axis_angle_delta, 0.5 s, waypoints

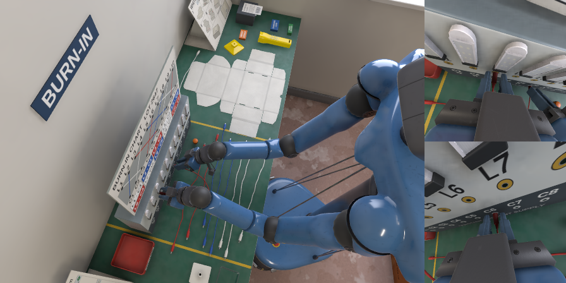R 680 25 847, 71 22 -67, 0 -95 -31, 22. L 682 187 930, 71 -6 -70, 1 -100 9, 22. Base. Camera 437 434 2066, 10 -42 -90, -96 -27 2

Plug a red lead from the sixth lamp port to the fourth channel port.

right position: -8.6 -3.9 7.8; rotation: -0.24 0.03 -0.97 6.3
left position: -5.5 2.2 4.6; rotation: 0.06 0.03 1.00 6.0
base: 0.0 0.0 0.0
